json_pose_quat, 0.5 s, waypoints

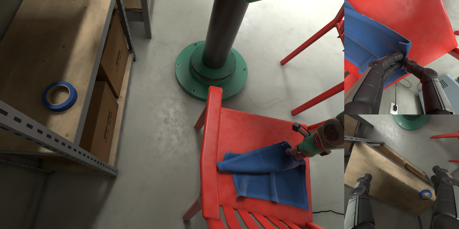R 533 0 910, 0 0 -100, -30 95 0, 126, tips 0 -75 146, 12 74 147, -12 74 147. L 87 748 520, -1 -2 -100, -95 -32 2, 0, tips 0 8 146, 12 -5 147, -12 -5 147. Camera 567 764 1226, -13 -38 -91, -95 31 1
{"right": {"position": [0.533, 0.000, 0.910], "rotation": [0.000, 0.150, -0.989, 0.000], "gripper": 0.126, "thumb": [0.000, -0.075, 0.146], "index": [0.012, 0.074, 0.147], "middle": [-0.012, 0.074, 0.147]}, "left": {"position": [0.087, 0.748, 0.520], "rotation": [0.011, 0.811, -0.585, 0.000], "gripper": 0.000, "thumb": [0.000, 0.008, 0.146], "index": [0.012, -0.005, 0.147], "middle": [-0.012, -0.005, 0.147]}}

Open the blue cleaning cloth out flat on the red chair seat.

{"right": {"position": [0.533, 0.000, 0.911]}, "left": {"position": [0.025, 0.705, 0.485], "rotation": [0.004, 0.605, -0.796, -0.001], "thumb": [0.000, -0.016, 0.132], "index": [0.012, 0.015, 0.136], "middle": [-0.012, 0.015, 0.137]}}
